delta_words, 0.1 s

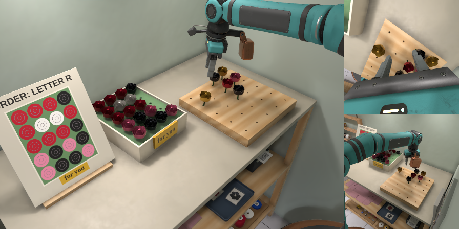R 142 570 978, -9 100 0, 0 0 100, 56. Camera 1515, 0 63 78, 100 -1 0

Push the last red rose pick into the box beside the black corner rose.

R right 60 down 10 away 8 cw 1
